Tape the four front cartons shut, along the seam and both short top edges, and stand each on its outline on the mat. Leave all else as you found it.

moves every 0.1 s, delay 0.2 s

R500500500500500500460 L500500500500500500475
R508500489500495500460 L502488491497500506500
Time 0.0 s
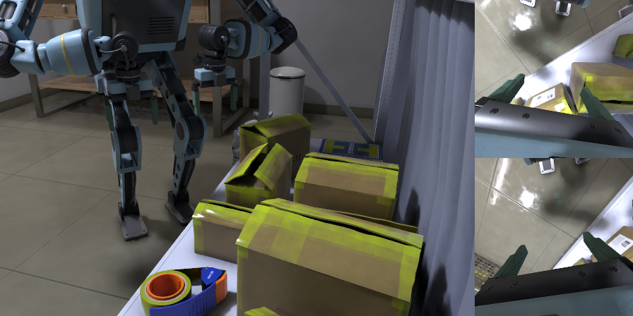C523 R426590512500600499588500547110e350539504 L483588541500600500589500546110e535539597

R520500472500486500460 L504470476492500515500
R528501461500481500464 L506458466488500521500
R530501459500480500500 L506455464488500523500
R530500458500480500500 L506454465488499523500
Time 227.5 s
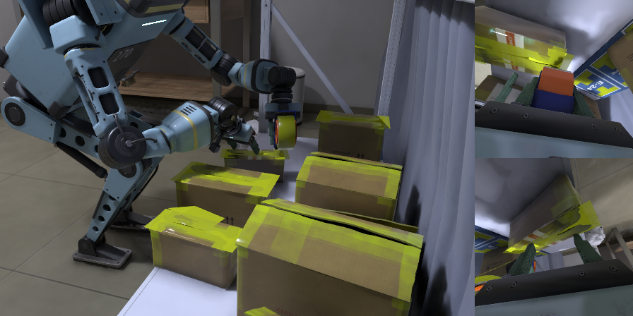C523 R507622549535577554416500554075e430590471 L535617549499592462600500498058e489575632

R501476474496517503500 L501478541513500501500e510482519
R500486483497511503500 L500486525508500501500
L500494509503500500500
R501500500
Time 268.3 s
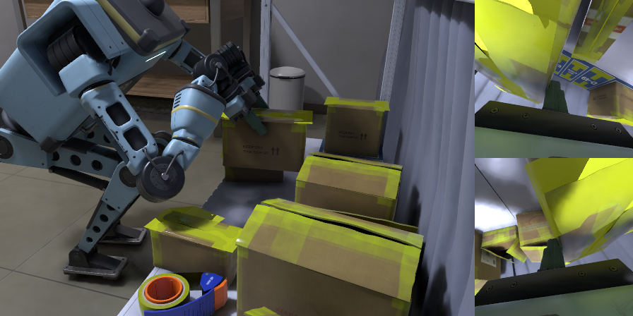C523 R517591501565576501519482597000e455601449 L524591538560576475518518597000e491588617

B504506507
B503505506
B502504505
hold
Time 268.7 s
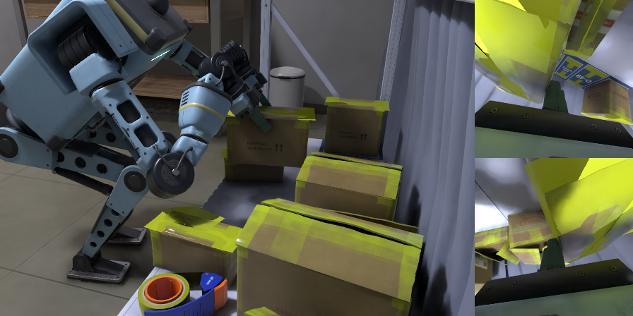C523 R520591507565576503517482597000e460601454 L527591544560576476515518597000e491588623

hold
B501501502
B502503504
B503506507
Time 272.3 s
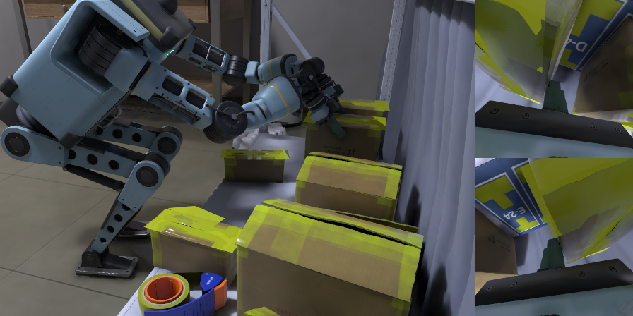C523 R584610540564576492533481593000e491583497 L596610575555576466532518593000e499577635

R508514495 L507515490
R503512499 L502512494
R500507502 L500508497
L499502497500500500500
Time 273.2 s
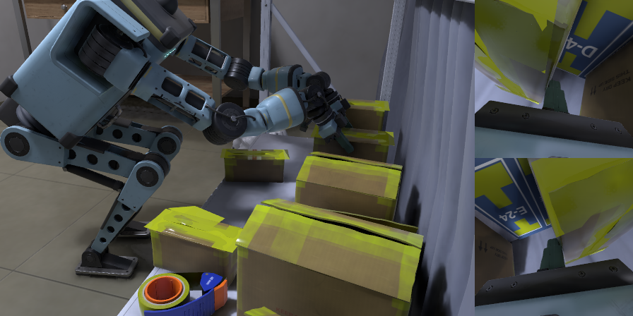C523 R589620536565576494531481593000e491584496 L600619570555576467531518593000e502577624

R499468493 L503467507e505486511
R499459496500499501540 L500455505e506483513
R497469494497494501540 L494452513e503485521
R496488489494488502540 L488457522
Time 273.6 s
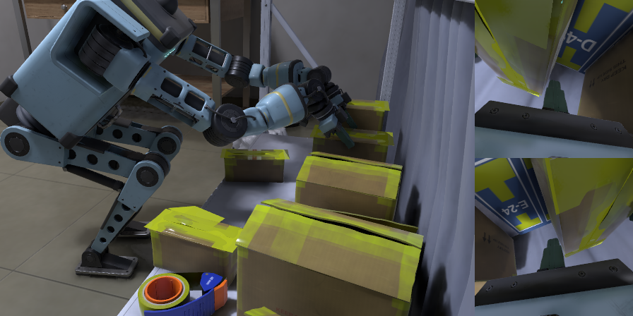C523 R589612534565576494531481593000e491583493 L601612572556576466531519593000e503575627

R495496487493485503540 L484465524500499501500
R495495487493485502540e501497477 L480476521500498502500
R495496487493485502538 L473490518500497504500
R495496487494485503500 L466502517501496506500
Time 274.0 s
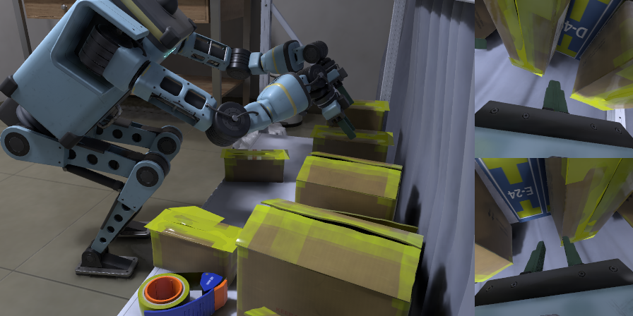C523 R587603530563577499516488598042e493581487 L597593580556576467530519593000e502570638

R495496487494485503500 L458515515501494508500
R495495487493486502500 L453525513501492509500
R495496487493486502500 L452529512502492509500
R495496487493485502500 L452530511502492510500e478513521
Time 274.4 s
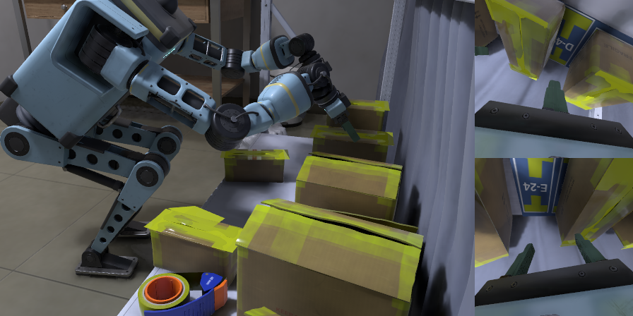C523 R584601524560580505493499600080e493580477 L582593588551581471522520596000e496573649

R494496487493485502500 L453531510501492510500e478511519
R494496487494485503500 L453531510501492509500
R494495487494485503500 L452531510502492509500
R495496487493486502500 L452530511502492510500
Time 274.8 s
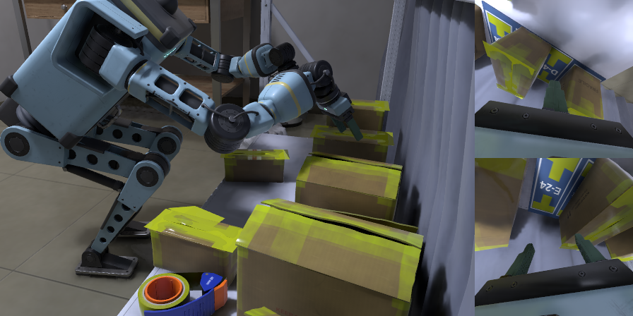C523 R582600519556582509471509595080e493578470 L561605593543588480507519598000e486579658

R495496487493486502500 L453530511501493510500
R494496486493485503500 L453530510501493509500
R494496486493485503500 L453529510502492509500e477505514
R494496487493485502500 L452529510502492510500
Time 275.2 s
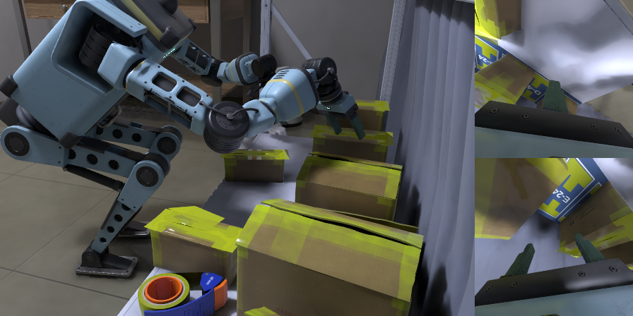C523 R579598513550585513450517585080e492575464 L539618598533593486493517598000e475584664

R494496486494486502500 L452529510501492510500
R494495486494486502500 L452529510501492509500
R494495486493485502500 L453529511502492509500
R494496486493485503500 L453529511502493509500
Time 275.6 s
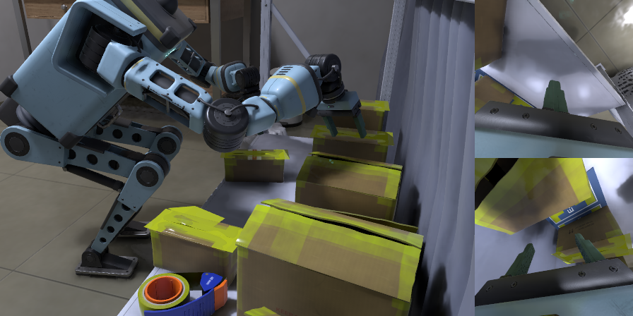C523 R576596507544589515431523569080e492572458 L518631603521597492478513597000e464587670

R494496486493485503500 L452529510502492509500e476499511
R494495486493485502500 L452529510502492509500
R494496486493486502500 L452528510501492509500
R495497488494487502500 L455526510501493508500
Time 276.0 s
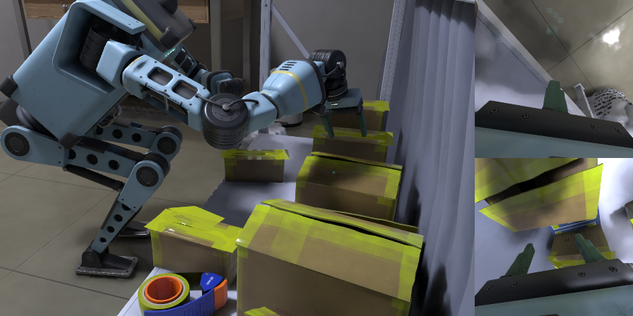C523 R574594501537592514416526548080e492568454 L497644607509600497465506594000e452587675

R497497492496492501500 L473516506501496505500
R499499497499497501500 L491505502
hold
hold
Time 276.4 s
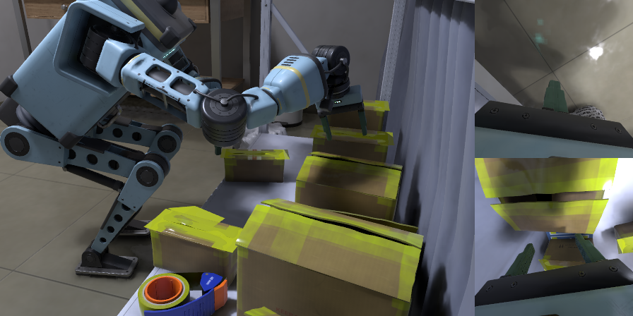C523 R572592496533594513409528530080e492565451 L480654611498600499456500590000e443587678

hold
hold
B500502500
B502506500
B504513499
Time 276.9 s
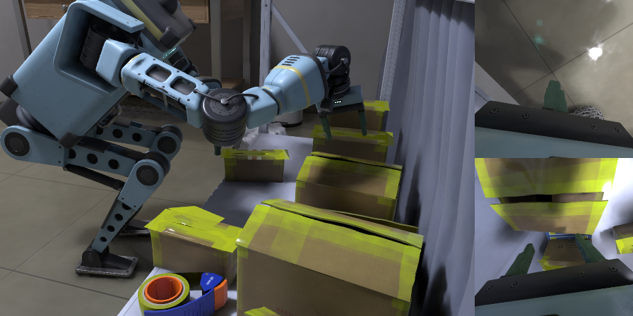C523 R572592496532594513408527529080e492565451 L479654611498600499456500590000e443587678

B505520499
B506525499
B508529499
B509532499
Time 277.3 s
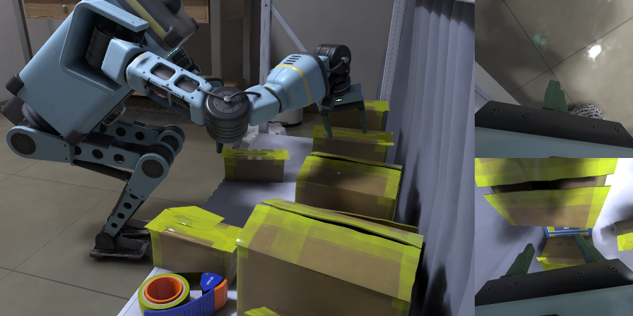C523 R573592502532594513408527529080e493565456 L482654617498600499456500590000e445587683

B509534499
B509533499
B508531499
B507528499
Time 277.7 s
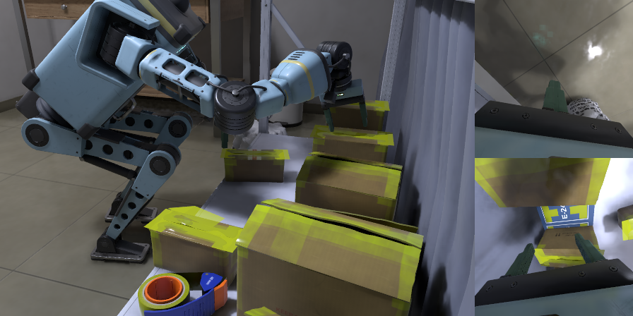C523 R578592515532594513408527530080e498565469 L487654631498600499457500590000e450587696

B506523499
B505518499
B503511499
B502505500
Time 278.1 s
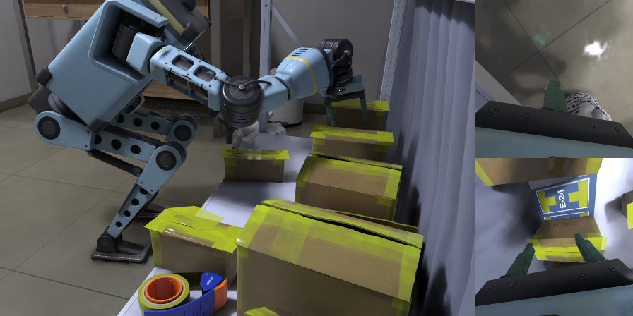C523 R582592526532594513408527530080e501565481 L491654642498600499457500590000e454587709

hold
hold
hold
hold
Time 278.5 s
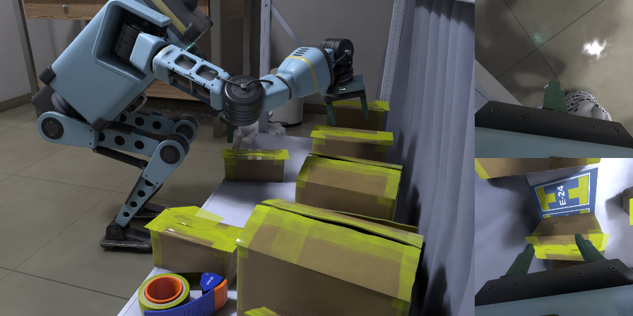C523 R583592528532594513408527530080e503565484 L492654644498600499457500590000e456587712

hold
R501516502
R503533505
R504540506
R504538505
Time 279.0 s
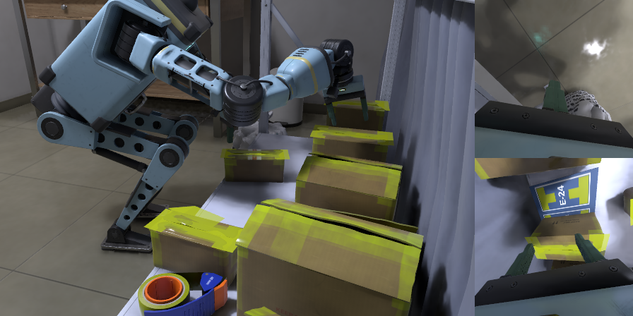C523 R583595528532594513409527530080e502566484 L491654644498600499457500590000e456587711

R503537505
R503538506
R503537506
R504532506499500499500
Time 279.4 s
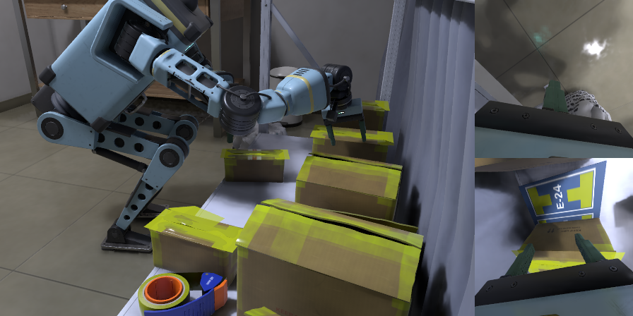C523 R584612531531594513408527530080e501573488 L492654644498600499457500590000e456587711

R504521509
R505509513
R506502517
R508500520
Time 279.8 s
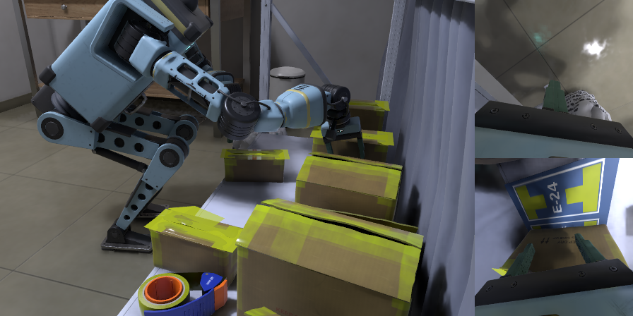C523 R586625534532594512409527530080e500578493 L492654644498600499457500590000e456587712

R509500522
R509499522
R509500521
R509500522
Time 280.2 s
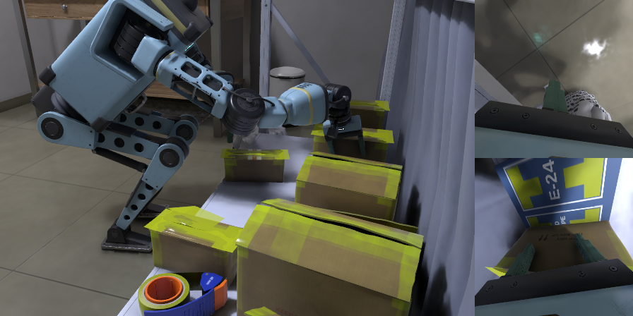C523 R590626543532594512409527530080e504576501 L492654644498600499457500590000e456587711

R509499522
R508499520
R506499516
R504500511500499500500
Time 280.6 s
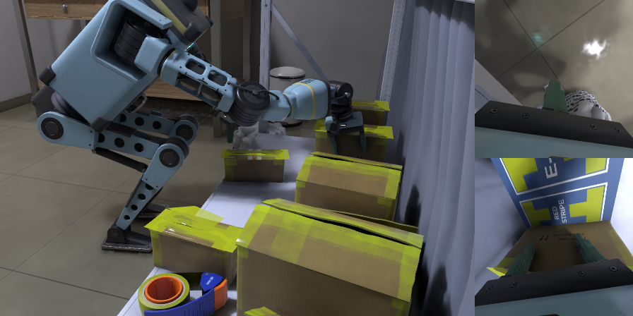C523 R594626552532594512409527530080e507574511 L492654644498600499457500590000e456587711

R502500506
R500498500
R496488489
R493477478e498498470
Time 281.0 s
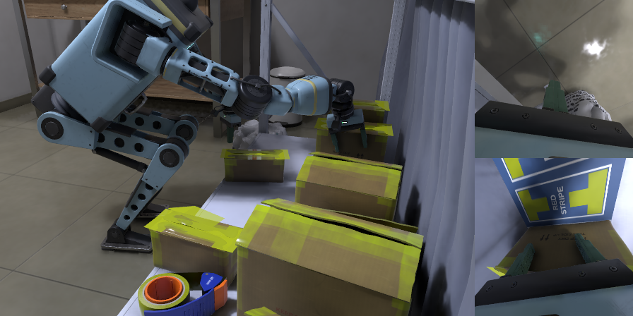C523 R596626557532594513408527529080e509571517 L492654644498600499457500590000e456587711

R494468477e499493469
R495465483
R497478491
R499493497
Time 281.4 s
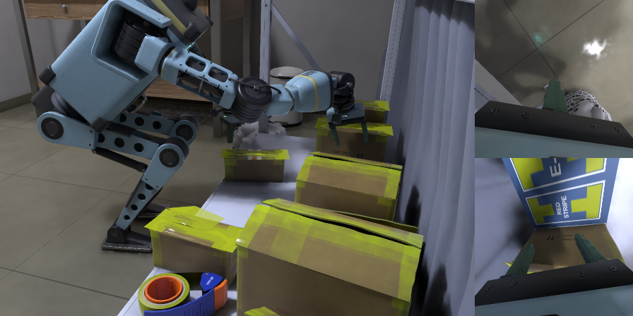C523 R593617550532594513408527529080e508570507 L492654644498600499457500590000e456587712

hold
hold
R482491500503510500500
R464483500505519501500
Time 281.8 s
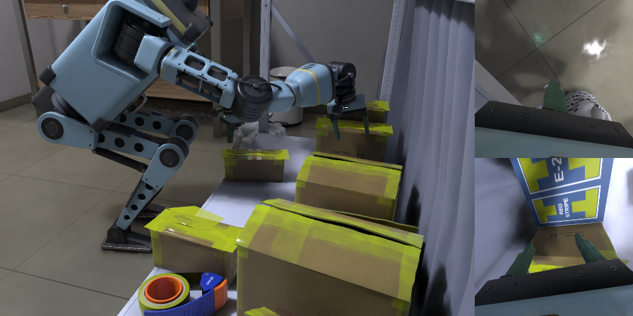C523 R592611548532594513408527529080e508569504 L492654644498600499457500590000e456587712

R455480498506522501500
R453480499507524501500
R451482499507525501500
R450486501507524501530
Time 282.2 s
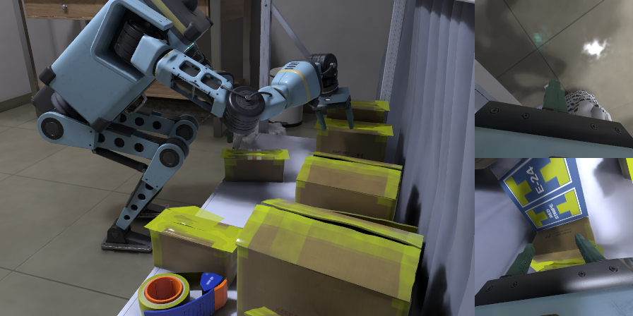C523 R577604547535593510420524555080e503574495 L492654644498600499457500590000e456587712

R450492501507524501500
R450498502506525501500e485511489
R450504503506524501500e489502483
R450510504506523501500e490499482
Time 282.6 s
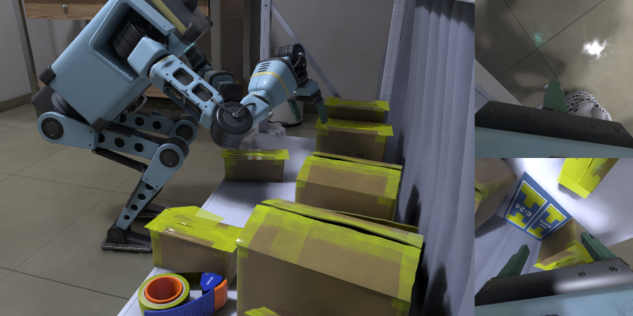C523 R555598548538592507446516582109e495583490 L492654644498600499457500590000e456587712

R449516505506523502500e491499485
R448519506506523502500e493499488
R448521506506523501500e495499491
R449521506506523501500e497500495
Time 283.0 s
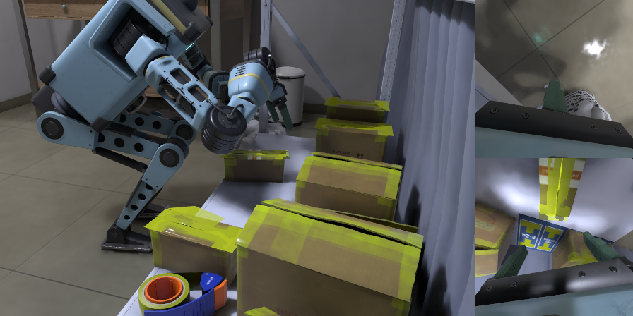C523 R533603550539592501478508597110e490583482 L492654644498600499457500590000e456587712

R465514504505516501500e498501499
R485506501502507501500e499501500
hold
hold
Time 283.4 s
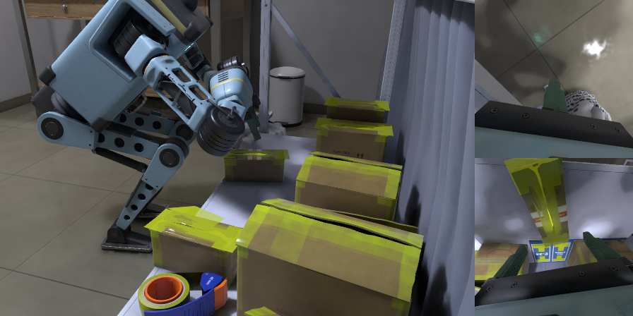C523 R515610552539592498505500600110e489583480 L491654644498600499457500590000e456587712

R500516501e500496495
R499531501e496498493
R499536500500501500500e491505495
R499534500e489510498
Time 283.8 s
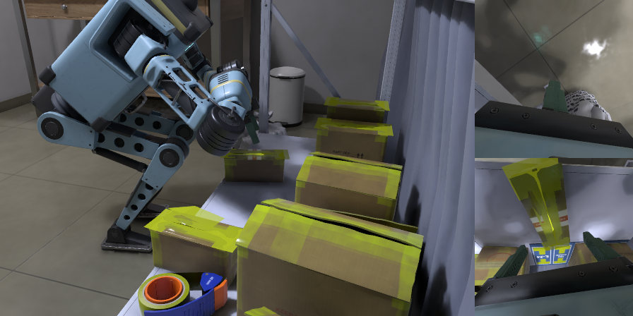C523 R515615552538592498506500600110e489583479 L492654644498600499457500590000e456587712

R499529500e491509498
R499523500
R500521500
R500520500500500500497
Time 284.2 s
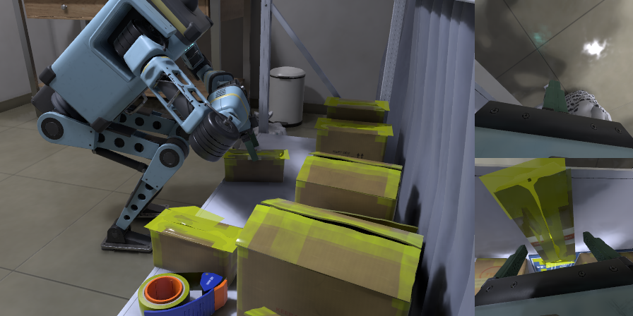C523 R515629552538592497507500600110e485586478 L492654644498600499457500590000e456587712

R500512500
R499503500500500500497
R500500500
R500500500500500500497
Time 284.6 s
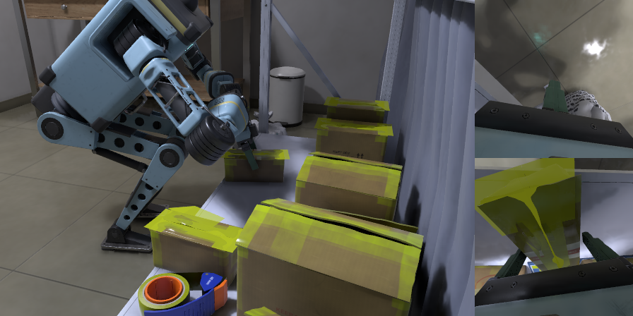C523 R515635552538592497507500600104e482588478 L492654644498600499457500590000e456587712

hold
R500500500500500500497
hold
R500500500500500500497
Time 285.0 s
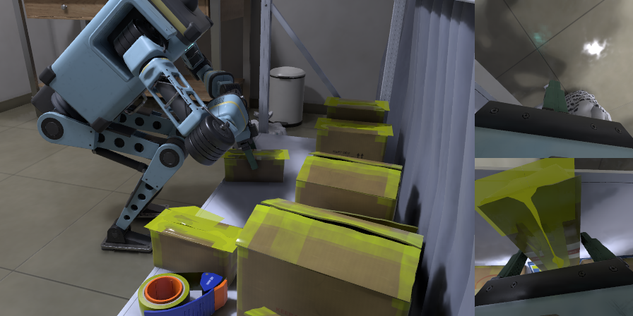C523 R515635552538592497507500600098e482588478 L492654644498600499457500590000e456587712

hold
R500500500500500500497
hold
R500500500500500500497
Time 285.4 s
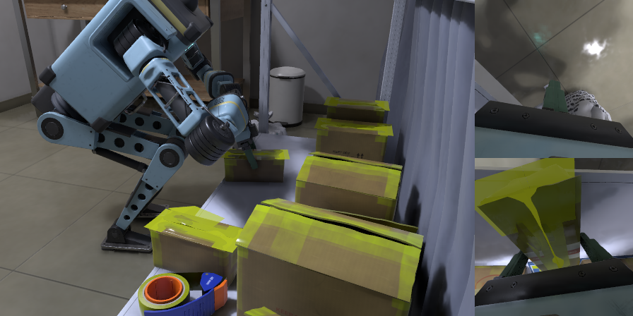C523 R515635552538592497507500600092e482588478 L492654644498600499457500590000e456587712

hold
R500500500500500500497
hold
R500500500500500500497
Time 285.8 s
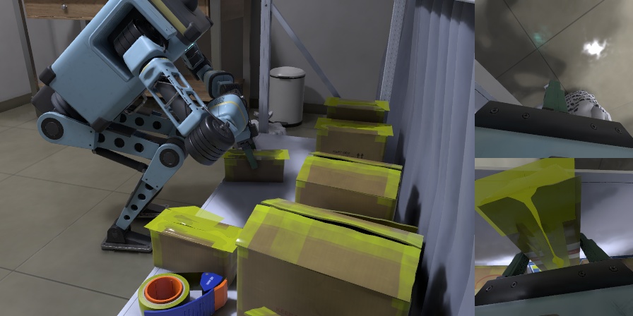C523 R515635552538592497507500600086e482588478 L492654644498600499457500590000e456587712

hold
hold
hold
R503488500
R508478501500502500500
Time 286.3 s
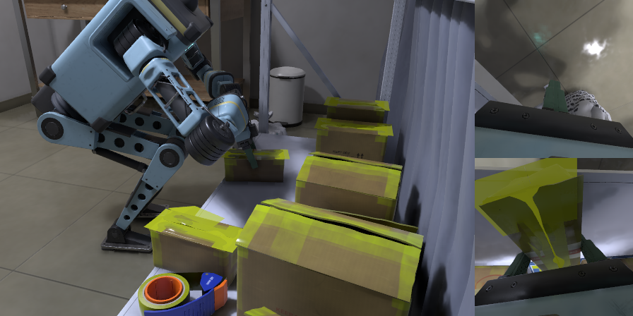C523 R515635552538592497507500600084e482588478 L492654644498600499457500590000e456587712

R524483502500506500500e514492508
R539493502500510500500e517492513
R544497501500511500500e516495515
R543499500500510500500e514496515
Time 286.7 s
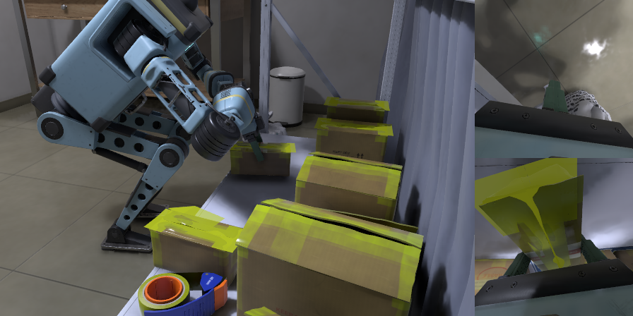C523 R522629552538592495513500599084e486586480 L492654644498600499457500590000e456587712

R542500498500508499500e513494512
R543499495500506499500
R544499492500504500500
R545499489500503500500
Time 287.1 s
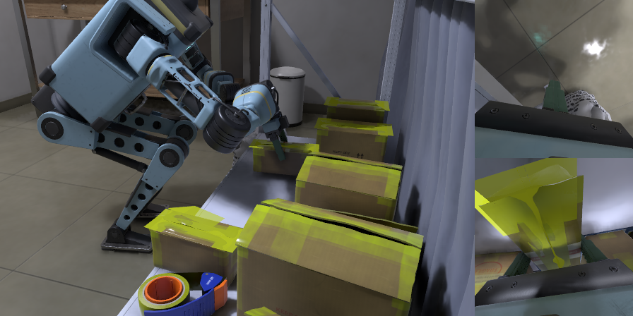C523 R541629552537592489527500596084e492584486 L492654644498600499457500590000e456587711

R545500488
R545499486500501499500e512487507
R543499486
R540499487
